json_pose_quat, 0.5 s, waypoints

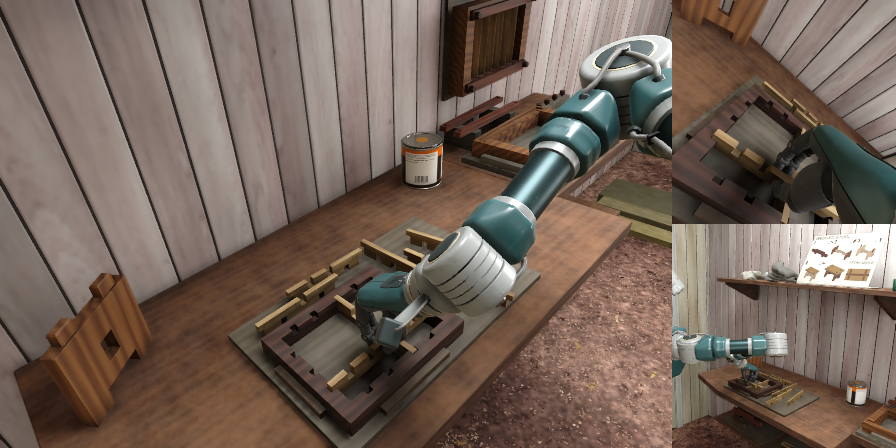R 448 -166 49, 6 -4 -100, 98 -19 7, 5, tips 15 38 124, 24 58 125, 7 58 125, -10 42 56, -22 42 51. Base. Camera 203 200 544, 54 -64 -55, -80 -60 -9
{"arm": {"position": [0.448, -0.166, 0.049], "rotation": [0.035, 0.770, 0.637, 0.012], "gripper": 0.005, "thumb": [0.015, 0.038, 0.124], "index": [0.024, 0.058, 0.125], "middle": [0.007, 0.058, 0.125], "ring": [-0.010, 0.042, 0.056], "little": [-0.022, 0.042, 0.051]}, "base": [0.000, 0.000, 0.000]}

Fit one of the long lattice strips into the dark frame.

{"arm": {"position": [0.447, -0.166, 0.045], "rotation": [0.023, 0.774, 0.633, 0.028], "gripper": 0.000, "thumb": [0.017, 0.050, 0.120], "index": [0.023, 0.052, 0.124], "middle": [0.006, 0.052, 0.123], "ring": [-0.011, 0.043, 0.056]}}
